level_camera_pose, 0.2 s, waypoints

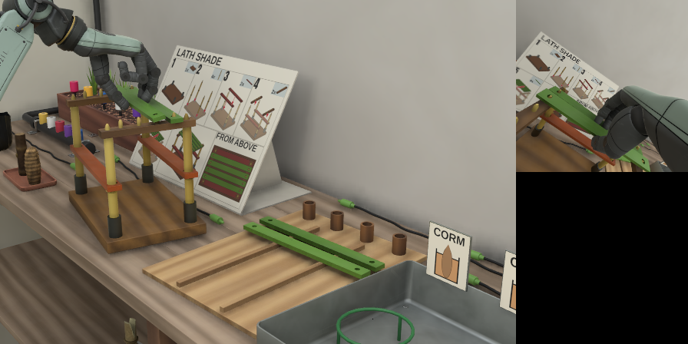R -245 333 1410, 26 96 13, 86 -29 43, 23, tips 19 34 149, 31 76 150, 8 76 150, -13 51 68. Base. Camera 585, 0 33 94, 100 1 0
R439583602526596513586471543023t500500500i500500500m500500500r500500500 B500500500

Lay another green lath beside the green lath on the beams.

R439583602526596513586471543030t500496500i500506500m500505500r500499500
